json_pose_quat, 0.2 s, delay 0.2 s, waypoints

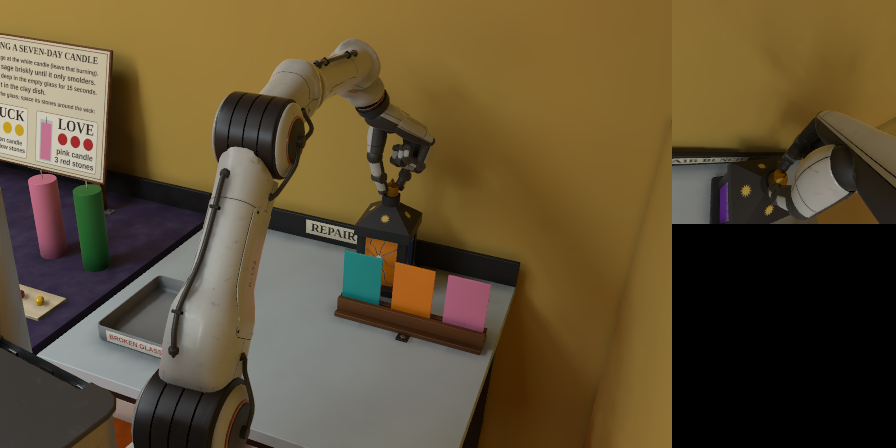R 790 102 1096, -1 0 -100, 89 -45 -1, 9, tips 22 45 176, 22 87 178, 10 64 89, -14 60 80, -31 59 72. Base. Camera -410 -451 1667, 77 44 -45, 51 -86 4
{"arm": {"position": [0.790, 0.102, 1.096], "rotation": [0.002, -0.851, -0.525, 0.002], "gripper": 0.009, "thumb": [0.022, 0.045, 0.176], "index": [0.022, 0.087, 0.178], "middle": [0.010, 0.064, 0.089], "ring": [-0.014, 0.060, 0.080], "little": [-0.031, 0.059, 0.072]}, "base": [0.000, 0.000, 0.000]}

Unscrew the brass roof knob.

{"arm": {"position": [0.790, 0.101, 1.097], "rotation": [0.003, -0.796, -0.605, -0.001], "gripper": 0.000, "thumb": [0.023, 0.067, 0.169], "index": [0.026, 0.066, 0.171], "ring": [-0.014, 0.061, 0.079], "little": [-0.031, 0.060, 0.072]}, "base": [0.000, -0.001, 0.000]}
